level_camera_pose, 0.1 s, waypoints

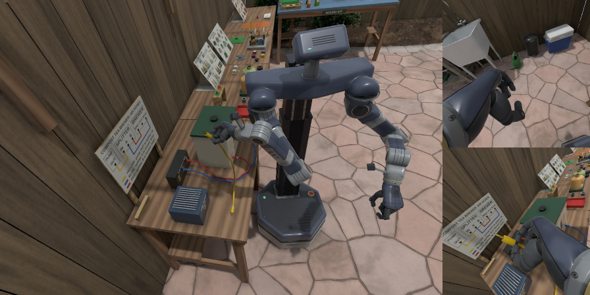R -133 642 694, -87 49 -9, -9 3 100, 0, tips 17 36 107, 19 55 108, 7 45 62, -10 44 56, -22 42 51. L 507 934 477, -29 96 0, 0 0 100, 14, tips 17 -26 107, 17 -68 107, 7 -43 74, -5 -39 67, -29 -38 58. Base. Camera 1868, -10 71 70, 99 14 0
R467660424413549491491503600000t500500500i500500500m500500500r500500500l500500500 L627734369471596500500500600014t500500500i500500500m500500500r500500500l500500500 B500500500

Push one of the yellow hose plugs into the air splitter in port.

R470679435421562499498499600000t504525483i505478483m500500499r500500499 L627733369472596500500500600015t500501500i499500500m499500500r503499500l498499502
